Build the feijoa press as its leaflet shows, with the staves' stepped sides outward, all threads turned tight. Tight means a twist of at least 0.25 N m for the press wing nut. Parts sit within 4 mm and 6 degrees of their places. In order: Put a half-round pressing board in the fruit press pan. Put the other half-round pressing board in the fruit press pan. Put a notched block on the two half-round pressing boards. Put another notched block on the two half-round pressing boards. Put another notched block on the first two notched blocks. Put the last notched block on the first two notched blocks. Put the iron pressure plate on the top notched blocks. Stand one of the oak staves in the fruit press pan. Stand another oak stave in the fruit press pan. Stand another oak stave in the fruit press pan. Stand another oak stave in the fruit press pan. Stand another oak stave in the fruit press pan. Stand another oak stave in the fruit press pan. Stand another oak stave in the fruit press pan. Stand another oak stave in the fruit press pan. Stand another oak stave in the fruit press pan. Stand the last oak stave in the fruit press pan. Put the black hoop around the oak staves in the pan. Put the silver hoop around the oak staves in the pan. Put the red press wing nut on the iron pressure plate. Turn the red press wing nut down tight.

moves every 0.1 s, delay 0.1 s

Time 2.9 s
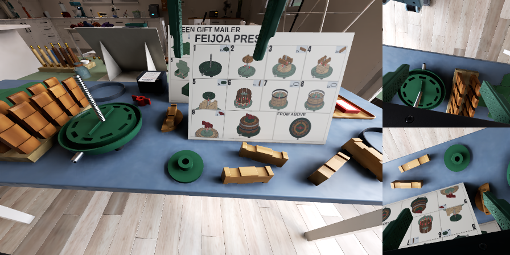C542 R509514307500600500401500513110e568494272 L406500272500600499401500512110e381477207

hold
R500498500 L500499500
R500495499e499496499 L500495499e491502506
R500490499e499491498 L500490499e485500510
R499485499e499485497 L499485499e485495510
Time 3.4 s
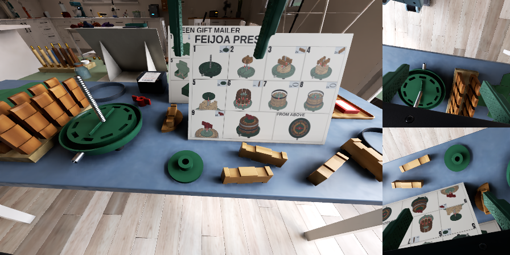C542 R509513308500600500401500513110e568494272 L406499273500600500401500512110e378480210

R499481499e498481496 L500482499e488489508
R500477499501500500500e497478495 L500478499500500500500e491485507
R500474500e496477494 L500475500e494482506
R500474500e495477494 L500474500e496481505
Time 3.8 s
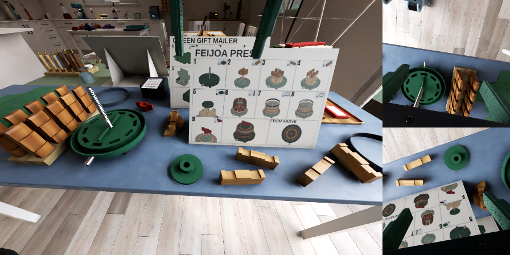C542 R509513311500600500401500512110e567495274 L406500276500600500401500512110e375483217

R500478500e496478495 L500477500e497480502
R500480500e498479495 L500480500e498480500
R500480500e497479496 L500480500501500500500e499480499
R500479500e497479496 L500479500e500480499
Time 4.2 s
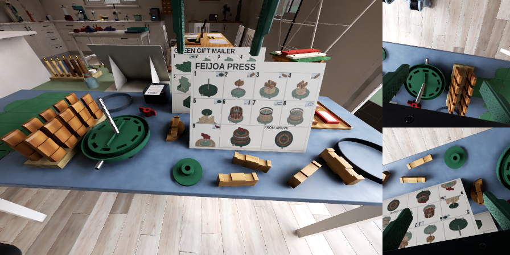C542 R510514314500600500401499512110e566496275 L406500279500600501401500511110e375485220

R500480500e497480496 L500480500e500480500
R500481500e498480496 L500481500e500480500
R500480501e497480496 L500480500e500480500
R500480501e497480496 L500480500e501479500
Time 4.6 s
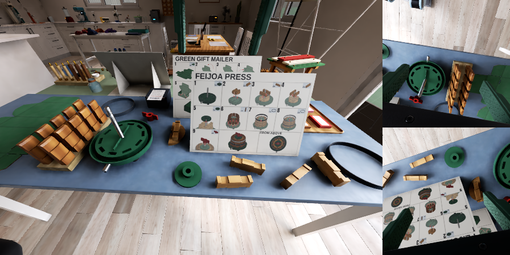C542 R510514316500600500401500512110e565495275 L407500281500600501401500511110e375484223

R500481500e498480496 L500481501e501480500
R501480500e497479496 L500480501e501479500
R500479500e497479496 L500479500e501479500
R500479500e496479496 L500479500e501479500
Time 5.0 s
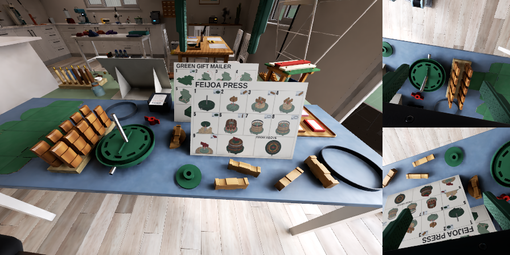C542 R510514319500600500401500512110e564496276 L407500284500600501401500511110e376485225

R500480500e497480497 L500480500e501480500
R500480500e497480497 L500480500e501479499
R500479500e497479496 L500479500e501479499
R500479500e496479496 L500479500e501479500
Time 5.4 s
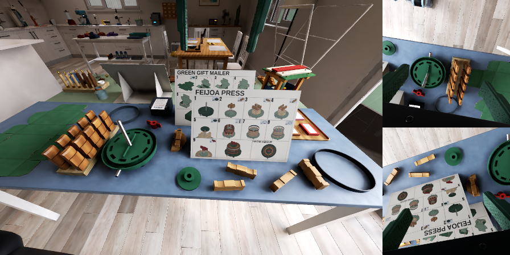C542 R511514321500600501401500512110e563497277 L407500286500600501401500511110e376485227

R500480500e497480497 L500480500e500480500
R500480500e497480497 L500480500e500480500
R500480500e497479496 L500480500e499480500
R500480500e497479496 L500480500e499480500
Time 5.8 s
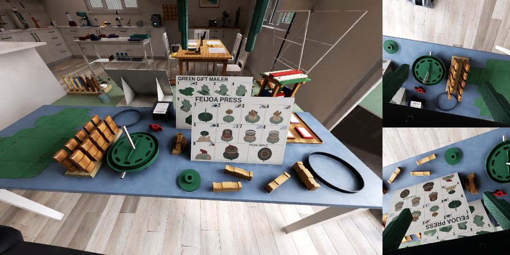C542 R511514324500600501401500512110e562497278 L408501289500600501401500511110e377486230

R500480500e497480497 L500480500e499480501
R500482501e497481497 L500482501e498480501
R500485501e499482497 L500485501e497481500
R500490501499500500500e500485498 L501489501499500500500e497484500
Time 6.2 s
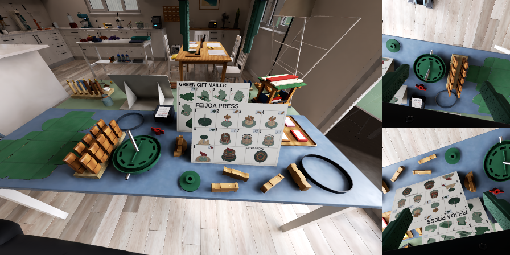C542 R511516328500600501401500512110e561498280 L408503293500600501401500511110e376486234

R500495501e499492499 L500494501e498490502
R500500501 L500499502
hold
hold
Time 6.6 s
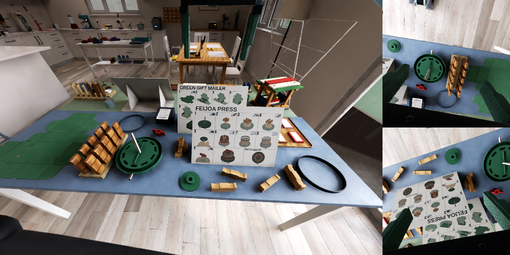C542 R512520330500600499401500512110e561499282 L408505295500600499401500511110e376487236

hold
L500499499
R500499500
L499500500
L497501500501499499500
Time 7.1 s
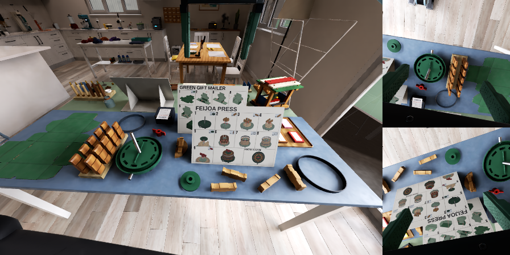C542 R512519330500600500401500512110e561499282 L408505295500600500401500511110e376487236

L494502500502498498500
L491503501502497497500
L489505502502496496500
L487506503503496495500
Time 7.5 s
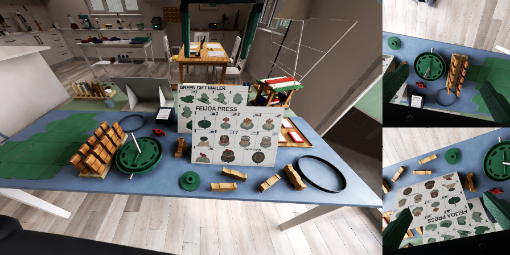C542 R512519330500600500401500512110e561499282 L405507296504600502400504507110e373491235

L485508503504495494500e487516492
L484510503505494494500e485518492
L483512504505494493500e483522493
L483514507505493492500e483526495
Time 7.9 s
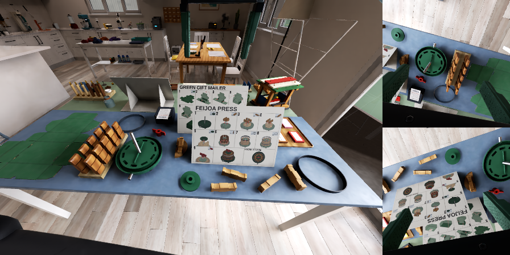C542 R512519330500600500401500512110e561499282 L398511297513599510401513500110e366499232

L484517509505493491500e483529497
L485518510506494490500e482532498
L488520511506494489500e483535500
L491523514505494489500
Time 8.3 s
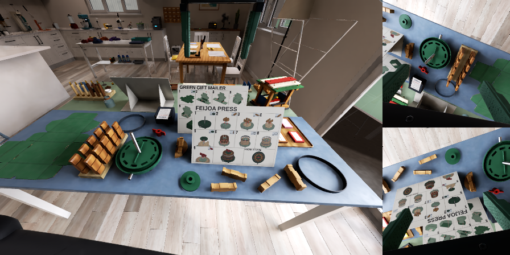C542 R512519330500600500401500512110e561499282 L392518301524595519404526493110e359513231

L495523518505495489500
L501523521505496488500e489540512
L507523523505497488500e492540516
L513521525506498488500e495541521
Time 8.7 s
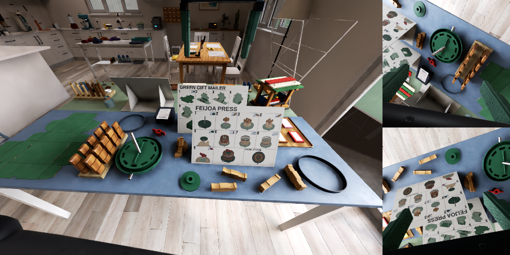C542 R512519329500600500401500512110e561499282 L392529310541587528411545489110e354530236

L520520527506499488500e498542525
L528518528505500488500e502540530
L533518525500499489500e506533532
L531518518494497493500e507521527
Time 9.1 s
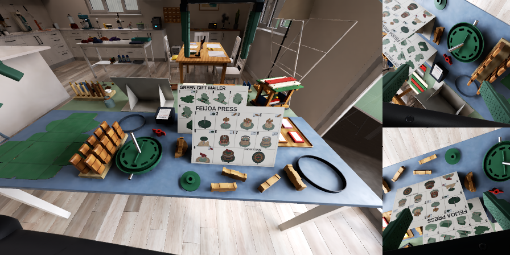C542 R512519330500600500401500512110e561499282 L403538321554577534421560490110e355547249

L525522511489496496500e507512522
L521521506487495499500e506506517
L522521504486494500500e506502517
L523520504487494501500e507501518
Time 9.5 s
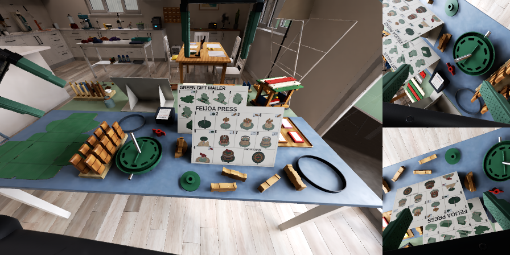C542 R512519330500600500401500512110e561499282 L412546325555580525424560476110e357550257

L523519504488495503500e508500519
L523517503488495504500e508497518
L522517501489494505500e508496517
L520515500490494506500e508495516
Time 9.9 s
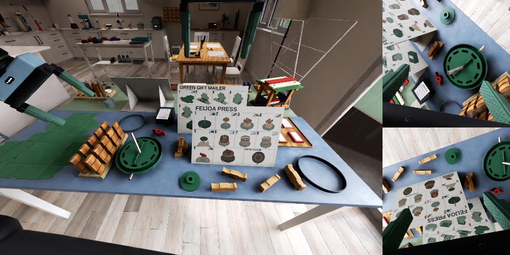C542 R512519330500600500401500512110e561499282 L422554326549586514424550459110e361549265

L519514500491494507500e509492517
L518513500492494508500e509490516
L516512499492494508500e509490515
L514510498493494508500e510489515
